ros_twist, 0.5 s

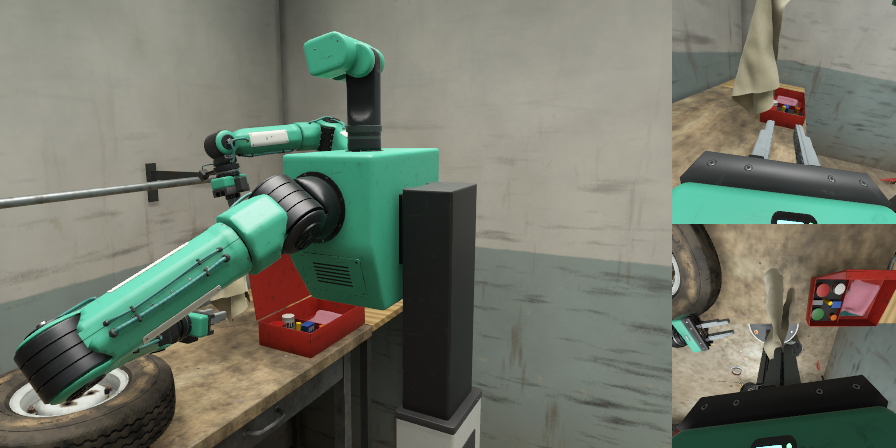R 489 -72 421, -21 -4 -98, 19 -98 0, 2. L 424 98 218, 12 -98 -15, -99 -12 -1, 29. Base. Camera -490 971 656, 53 -83 -17, -84 -54 -2

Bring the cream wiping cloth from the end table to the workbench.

right_twist: {linear: {x: 0.003, y: -0.001, z: 0.001}, angular: {x: -0.01, y: -0.01, z: -0.69}}
right_gripper: {position: 0.000}
left_twist: {linear: {x: -0.031, y: -0.059, z: 0.018}, angular: {x: -0.08, y: -0.04, z: 0.64}}
left_gripper: {position: 0.029}
cmd_vel: {linear: {x: 0.000, y: 0.000}, angular: {z: 0.000}}
